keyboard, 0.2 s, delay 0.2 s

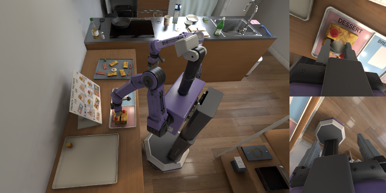R 85 766 863, 0 100 0, 57 0 82, 94. L -191 910 522, -15 99 -5, -32 0 95, 37. Base. Camera 1044, 2 80 60, 100 -2 0

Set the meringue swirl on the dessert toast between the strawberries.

L> x1
